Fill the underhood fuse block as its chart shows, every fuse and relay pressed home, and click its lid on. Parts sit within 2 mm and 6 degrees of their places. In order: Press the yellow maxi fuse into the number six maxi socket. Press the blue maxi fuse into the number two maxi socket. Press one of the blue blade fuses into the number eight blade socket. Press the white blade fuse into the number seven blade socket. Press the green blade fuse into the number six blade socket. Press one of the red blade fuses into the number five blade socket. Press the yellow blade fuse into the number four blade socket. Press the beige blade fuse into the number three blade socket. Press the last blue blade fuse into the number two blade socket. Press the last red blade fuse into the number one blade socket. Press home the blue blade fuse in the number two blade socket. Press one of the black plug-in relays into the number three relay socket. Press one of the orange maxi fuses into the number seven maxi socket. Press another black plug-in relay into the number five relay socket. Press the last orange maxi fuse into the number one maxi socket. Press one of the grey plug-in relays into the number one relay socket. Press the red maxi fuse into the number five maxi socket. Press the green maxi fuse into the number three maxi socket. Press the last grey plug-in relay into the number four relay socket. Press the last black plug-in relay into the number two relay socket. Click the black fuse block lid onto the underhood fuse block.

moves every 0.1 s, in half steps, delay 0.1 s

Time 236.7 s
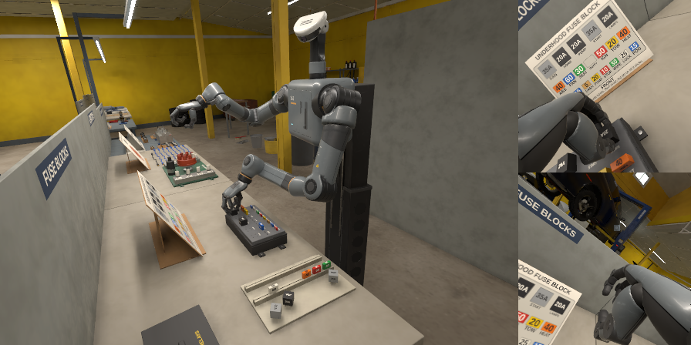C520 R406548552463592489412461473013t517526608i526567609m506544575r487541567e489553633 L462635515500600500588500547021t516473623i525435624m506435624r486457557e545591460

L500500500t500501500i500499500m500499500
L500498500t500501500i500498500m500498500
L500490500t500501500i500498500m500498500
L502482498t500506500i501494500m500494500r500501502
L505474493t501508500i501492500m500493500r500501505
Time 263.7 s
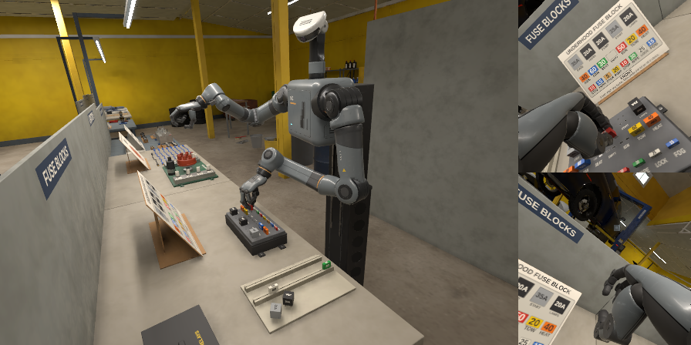C520 R406548553463592489412461473013t517526608i526567609m506544575r487541567e489553634 L481627504496600497586505550001t516464622i524446625m506446624r486458556e573594461

L496528504
L500518500
hold
hold
hold
L498500500
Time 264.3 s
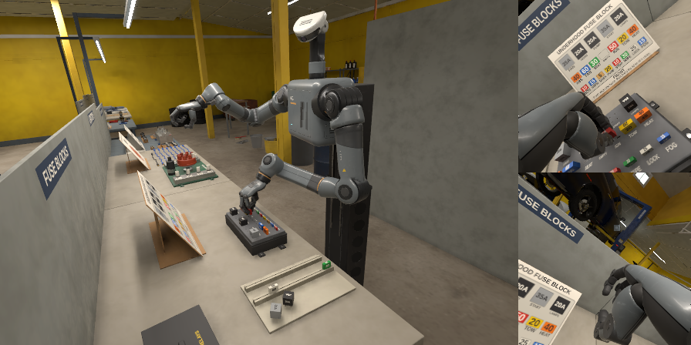C520 R406548553463592489412461473013t517526608i526567609m506544575r487541567e489553633 L480632505496600498588505546001t516464622i524446625m506446624r486458556e573594460

L496502502500504500500
L496504504500506500500
L498508502
L500510500
L500510500
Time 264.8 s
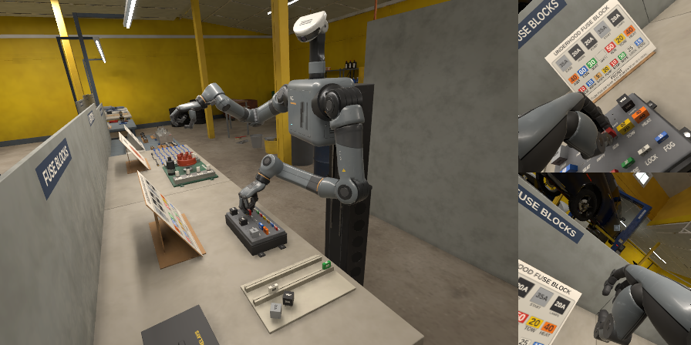C520 R406548553463592489412461473013t517526608i526567609m506544575r487541567e489553633 L480633506496600498590505544001t516464622i524446625m506446624r486458556e573594459

L500510500
L502514500
L502516500
L500518502t509458474i498529484
L500518502
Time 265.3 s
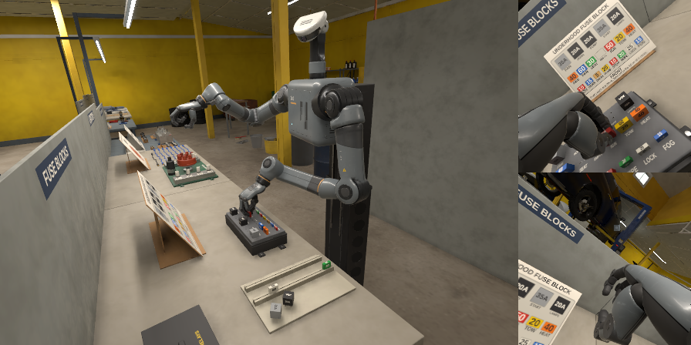C520 R406548552463592489412461473013t517526608i526567609m506544575r487541567e489553633 L480635506495600498590505544001t516464622i524445625m506446624r486458556e573594459

L502520500
L502524500
L500528500
L500526500
L500530502t508457473i498526486m500522486
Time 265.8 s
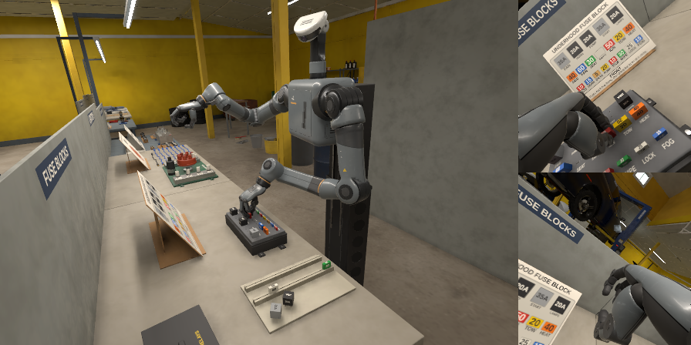C520 R407548552463592489412461473013t517526608i526567609m506544575r487541567e489553633 L480636505495600498590506544001t516464622i524446625m506446624r486458556e573594459

L496502500500500500500
L498500500500500498500
hold
hold
hold
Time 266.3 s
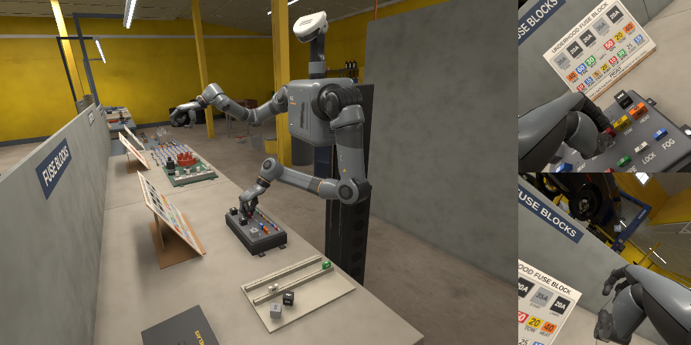C520 R406548552463592489412461473013t517526608i526567609m506544575r487541567e489553633 L480636505495600498589505544001t516464622i524446625m506446624r486458556e573594459

hold
Lt508458474i498525486m500522486
L500502502500500498500t503478491i499513495m500511494
Lt501500500i500499500m500501500
L500500502t500501500m500499500
L500498502t500501500i500499500m500499500
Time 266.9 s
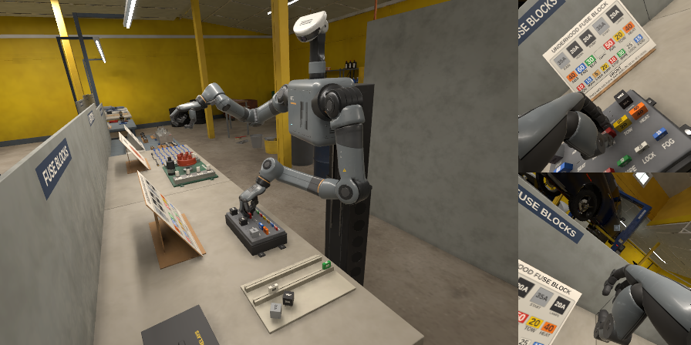C520 R406548552463592489412461473013t517526608i526567609m506544575r487541567e489553633 L480636505496600497589505544003t516465622i524445625m506445624r486458556e573594460

L500492502t500501499i500498499m500498499
L500484500t500502499i500497499m500497499
L504476498t500507500i501490499m500491499r500501504
L509472491500498500500t500507501i501492500m500492500r500501505
L520472478500488500500t500504501r500500507
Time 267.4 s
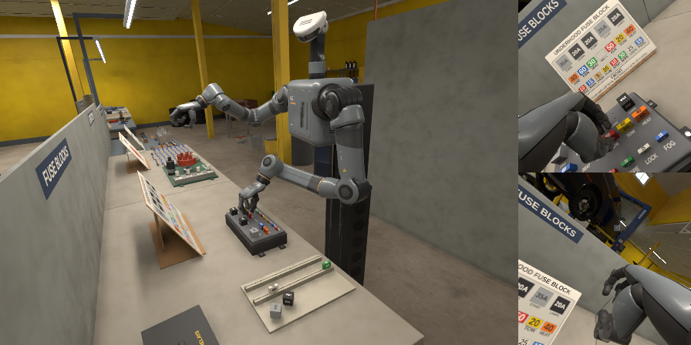C520 R406548553463592489412461473013t517526608i526567609m506544575r487541567e489553634 L480632505496600498589505544016t516470622i525437624m506438624r487458558e573594460

L534476462500476500500t500500501i500499500m500499501r500501506
L552482442500464500500r500501505e552490494
L566490424500456500500e566484492
L573496415500452500500e574480496
L577500413498448500500r500500501e574476500
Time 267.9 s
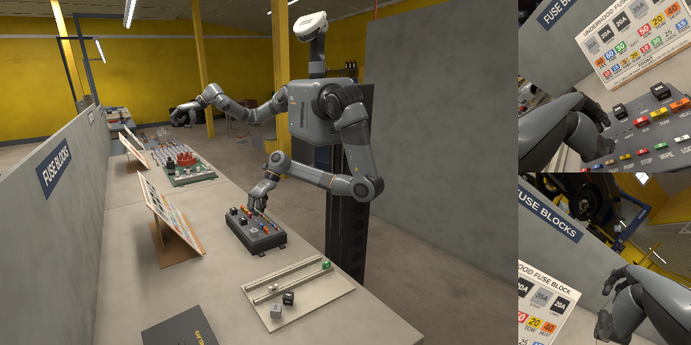C520 R406548553463592489412461473013t517526608i526567609m506544575r487541567e489553634 L493627491496600497573505568020t516472623i525435624m506435625r487460566e585592459

L576500411498448500500e573472502
L576502411500448498500e571470504
L576502411500448498500e567468508
L578502410498448500500e564466511
L578500410498448500500e558466515
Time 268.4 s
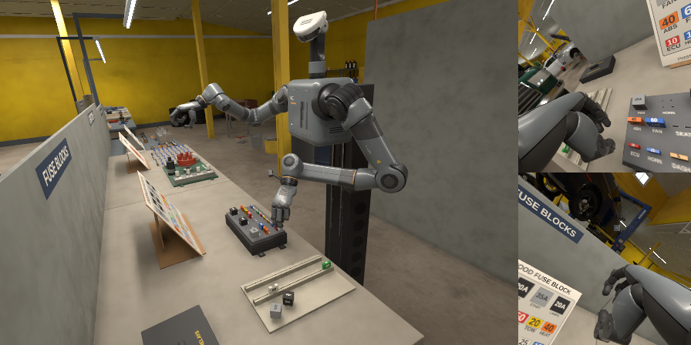C520 R406548553463592489412461473013t517526608i526567609m506544575r487541567e489553634 L514627467498600496533504594020t516472623i525435624m506435625r487459566e605584459

L576500411498448498500e552468518
L577500413500448498500e547468523
L577502413500448500500e541470525
L577506413498448500500e533476528
L573512415498450498500e522486530
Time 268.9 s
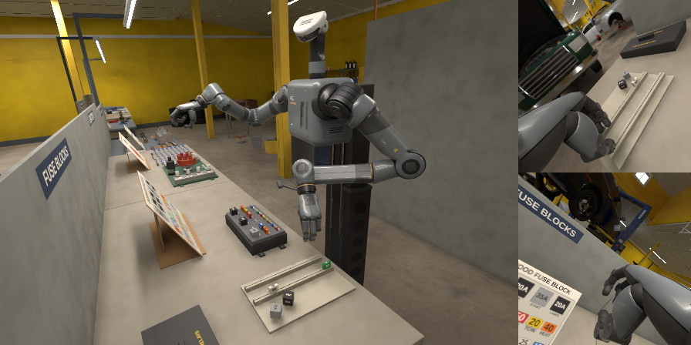C520 R406548553463592489412461473013t517526608i526567609m506544575r487541567e489553634 L534628443500600496486504599020t516472623i525435624m506435625r487459566e619574464

L557528433498456498500e507500527
L539540453498464498500e494510521
L519544476500476500500
L507540491500486500500
L502524498
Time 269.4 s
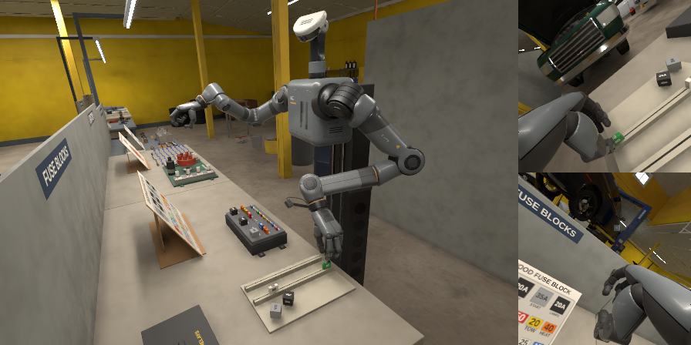C520 R406548552463592489412461473013t517526608i526567609m506544575r487541567e489553634 L546636430502600496455504589020t516472623i525435624m506435625r487459566e621574471

hold
hold
hold
L500512498
L500526496
L500526498
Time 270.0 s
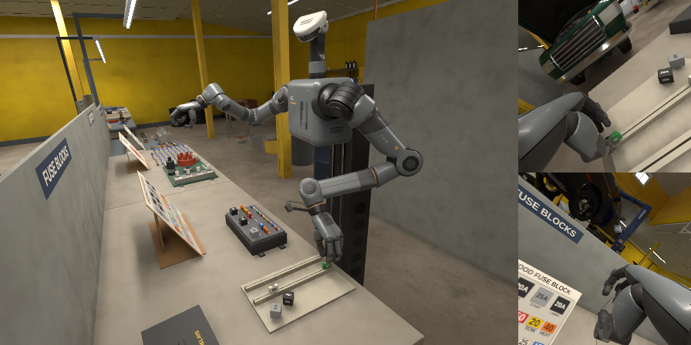C520 R406548552463592489412461473013t517526608i526567609m506544575r487541567e489553634 L546638430502600496454505588020t516472623i525435624m506435625r487459566e620575471

L500520500
L500512500
hold
hold
hold
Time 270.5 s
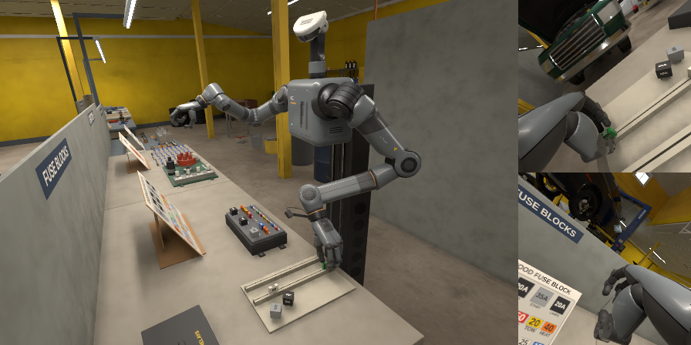C520 R406548552463592489412461473013t517526608i526567609m506544575r487541567e489553634 L546644430502600496454505589020t516472623i525435624m506435625r487459566e619576472

L502502500t500496500i500504500m500505500
L502504498
Lt500496500i500504500m500505500
Lt500496500i500504500m500505500
Lt500496500i500504500m500505500
Lt500496500i500504500m500505500
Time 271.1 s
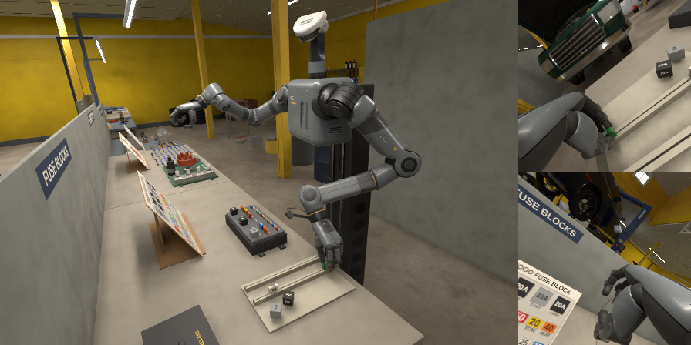C520 R406548552463592489412461473013t517526608i526567609m506544575r487541567e489553634 L546644430502600496454505589010t516467623i525439624m506441625r487459566e619576472

Lt500498500i500505500m500501499
Lt500501500i500505500m500500499
Lt501491498i500504499m500506498
L500498500t504472488i499512494m500515493r500500498
L500486500t507456475i498520489m500522487r500500497
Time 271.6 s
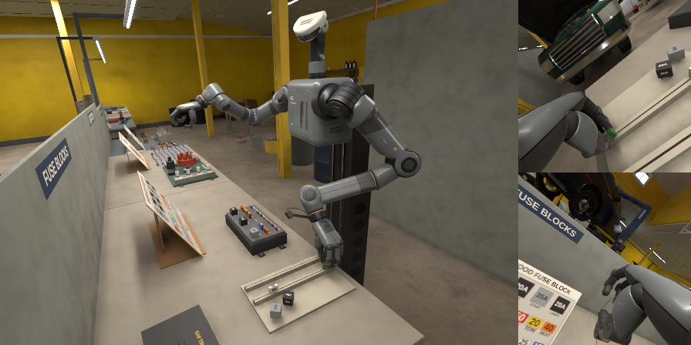C520 R406548552463592489412461473013t517526608i526567609m506544575r487541567e489553634 L546644430502600496454505589005t516466624i524444625m506444625r487459566e619576471

L500470500t508453470i498523488m500524485e507494495
L500452502500508500500i498524488r500500497e515484488
L497440506500518500500m500525484r500500497e522476485
L482426520500532500500i498524487e526470477
L466422538500546500500t509456472r500500497e520468465
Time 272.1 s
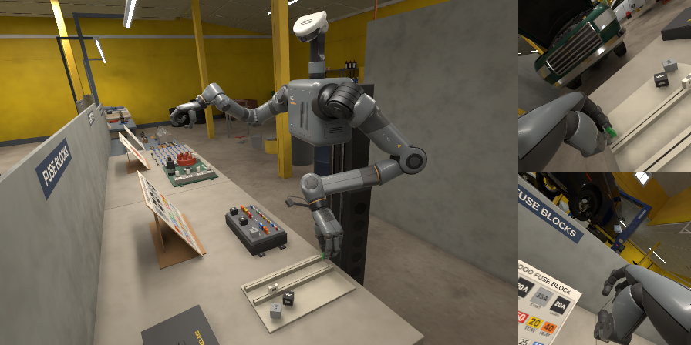C520 R406548552463592489412461473013t517526608i526567609m506544575r487541567e489553633 L546634430502600496459505591001t516462623i524444624m506444625r487459562e622573470

L446444558500554498500e503484459
L430474574500554500500e481506460
L421492582500554500500r500499498e465522462
L419498582500556500500e456530465
L421500582500556500500e450534467
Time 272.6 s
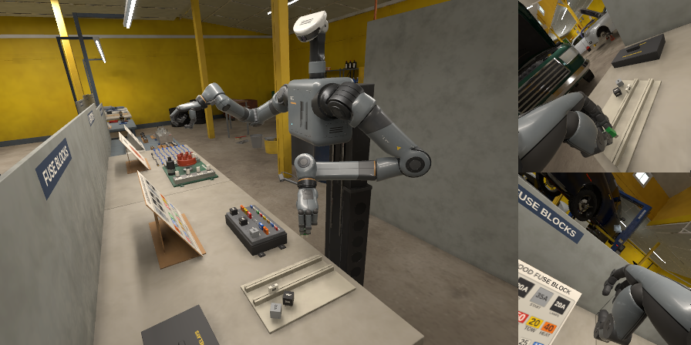C520 R406548553463592489412461473013t517526608i526567609m506544575r487541567e489553634 L528622448500600494510506599001t516462623i524444624m506444625r487459559e620571460

L421502584502554502500r500499498e444536472
L421502584502554502500e439536477
L421500584502556500500e433534479
L419500584502556500500e429534482
L419502584502556502500e426532486
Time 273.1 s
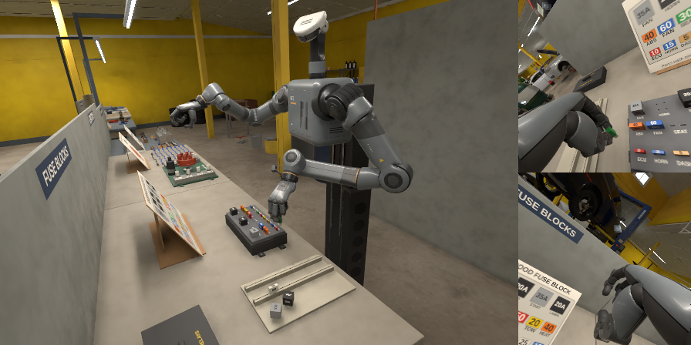C520 R406548552463592489412461473013t517526608i526567609m506544575r487541567e489553633 L509622468498600495553505584001t516462623i524444624m506444625r486458556e605581453

L423508579502554502500e428528488
L432514572502548500500e432520490
L450526552502540500500e452510487
L467536532502530502500
L485536514502516502500
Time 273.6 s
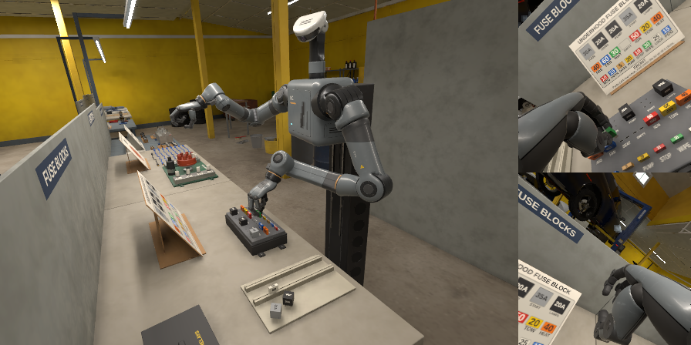C520 R406548553463592489412461473013t517526608i526567609m506544575r487541567e489553634 L490626488496600497587505550001t516462623i524444624m506444625r486458556e587588449

L496530504
L500518500500502500500m500526483
hold
L498502500
hold
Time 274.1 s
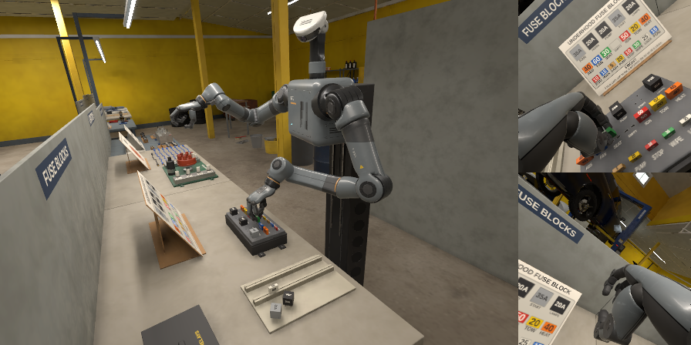C520 R406548553463592489412461473013t517526608i526567609m506544575r487541567e489553634 L489631489496600497589505545001t516462623i524444624m506444625r486458556e586587448

hold
L498500502
L498502502
L498506500
L498510500
L500512500
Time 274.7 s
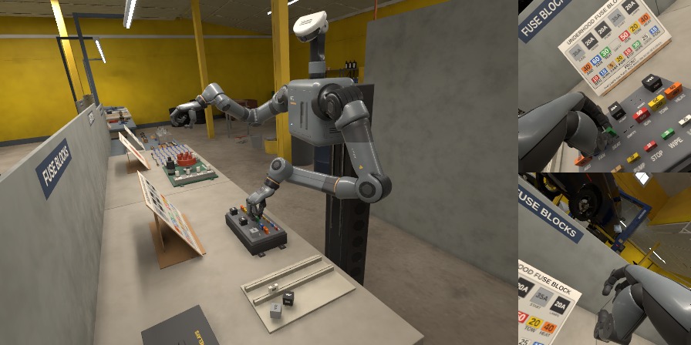C520 R406548553463592489412461473013t517526608i526567609m506544575r487541567e489553633 L489632489496600497589505545001t516462623i524444624m506444625r486458556e586588449

L500512500
L500514500
L500516500
L500516500
L500518500
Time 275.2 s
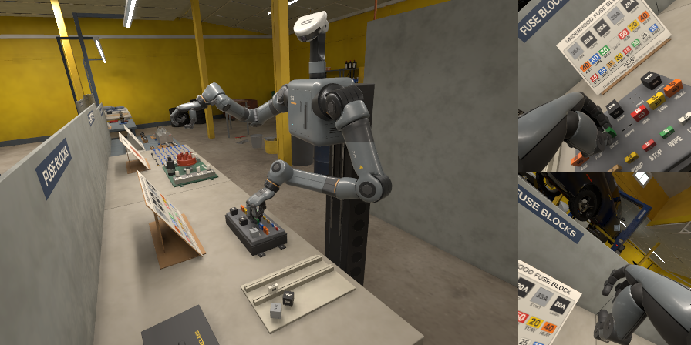C520 R406548553463592489412461473013t517526608i526567609m506544575r487541567e489553633 L489635489496600497589505545001t516462623i524444624m506444625r486458556e586588449

L500522500
L500526500
L500528500t509456471m500525485
L500526500
L500530500
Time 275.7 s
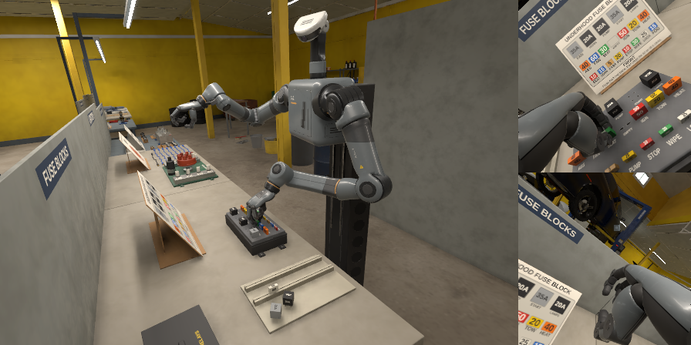C520 R407548553463592489412461473013t517526608i526567609m506544575r487541567e489553633 L489636489495600497589506545001t515462623i524444624m506445625r486458556e586588449

L498500500500500500500
L498500500502500498500
hold
L500502500
hold
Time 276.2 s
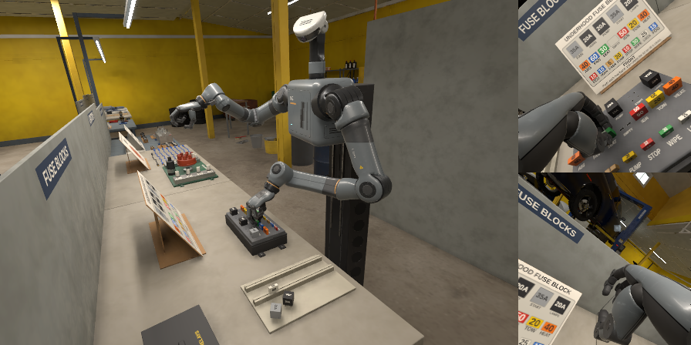C520 R406548552463592489412461473013t517526608i526567609m506544575r487541567e489553633 L488636489496600498589505546001t515463622i524444624m506444625r486458556e586588449

hold
L500502500t506467483i499517492m500518490
L500500500t502489496i500505498m500506497
Lt500501500i500499500m500499500
L500498500t500501500i500499500m500499500
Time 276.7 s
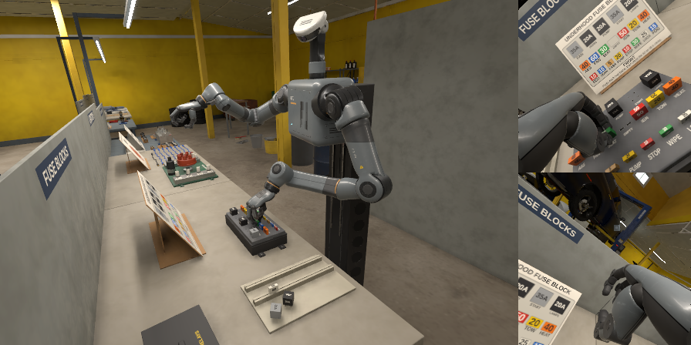C520 R406548553463592489412461473013t517526608i526567609m506544575r487541567e489553634 L489636489496600498589505545002t516463623i524444624m506444625r486458556e586588449

L500492502t500501500i500498500m500498500
L500482500t500501500i500498500m500498500
L500472496t500505500i501493500m500493500r500501502
L499466488500502500500t501512500i501488500m500488499r500501505
L497460472500510500500t501515500i502484500m500484499r500502508
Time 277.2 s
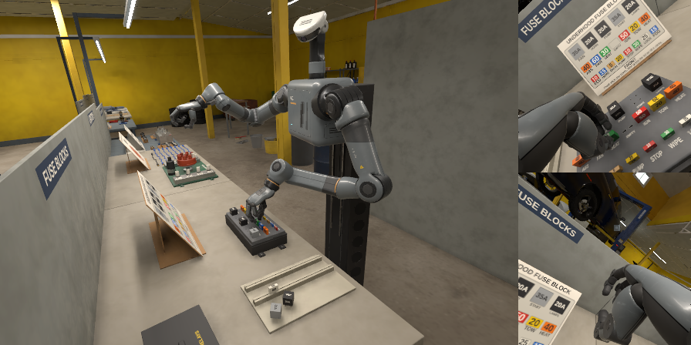C520 R406548553463592489412461473013t517526608i526567609m506544575r487541567e489553634 L488632489495600498589505546010t515467623i525440624m506440625r487458557e587588449

L494454450500516498500i501489500
L489450421500524498500m500494500r500501505e509448420
L486448397502530498500r500500503
L489452383502534498500
L494460378500534498500
